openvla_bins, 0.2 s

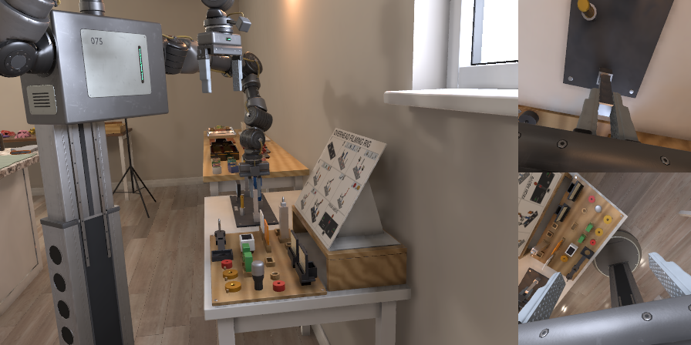R -86 -203 1028, 4 98 20, -54 19 -82, 110. L -15 81 1636, 5 98 20, 99 -7 11, 15. Base. Camera 512, -4 -98 -20

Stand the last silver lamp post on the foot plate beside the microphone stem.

128 128 128 128 128 128 255 128 132 129 128 128 128 0 128 128 128
